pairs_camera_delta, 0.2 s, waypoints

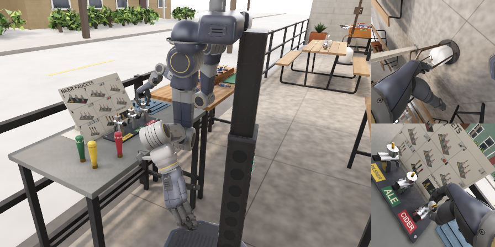R -249 -115 1593, -2 91 41, -100 -5 5, 22, tips 9 29 123, 24 65 124, 6 67 124, -10 40 61, -21 39 56. L 20 240 782, 67 55 50, 23 -80 56, 96, tips 15 12 123, 21 -106 124, 4 -106 125, -13 -107 122, -28 -104 102. Base. Camera 682, 3 -91 -42

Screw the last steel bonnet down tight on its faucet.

R: position x=-1 y=-1 z=+0 rotation rx=-0.1 ry=+21.8 rz=+10.0 grip=-16 thumb thumb_x=+12 thumb_y=+34 thumb_z=-14 index index_x=-3 index_y=-15 index_z=-5 middle middle_x=+0 middle_y=-18 middle_z=-7 ring ring_x=+0 ring_y=+0 ring_z=-3 little little_x=+0 little_y=+0 little_z=-1 | L: position x=-1 y=+1 z=-1 | base forward=+0 left=+0 turn_left=+0.0
